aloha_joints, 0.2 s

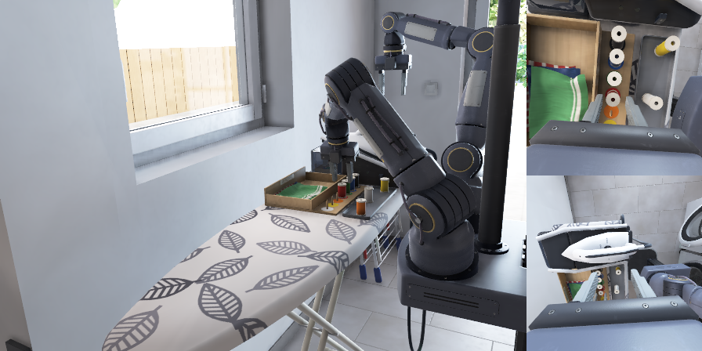R joints 6 -5 -3 74 -21 107 -106, 323 -396 1245, 0 0 -100, -100 -1 0, 60. L joints -29 47 22 84 -23 57 -31, 414 -154 995, 0 -26 -97, -100 0 0, 41. Torso joints 511. Base. Camera -86 1187 1399, 49 -83 -26, -87 -50 -5
[-0.511, 0.827, 0.381, 1.463, -0.410, 0.994, -0.545, 0.37, 0.097, -0.081, -0.049, 1.285, -0.372, 1.863, -1.848, 0.54, 0.511, 0.000, 0.000, 0.000]

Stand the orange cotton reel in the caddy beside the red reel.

[-0.492, 0.745, 0.395, 1.545, -0.393, 0.993, -0.541, 0.37, 0.096, -0.081, -0.048, 1.286, -0.372, 1.863, -1.847, 0.54, 0.511, 0.000, 0.000, 0.000]
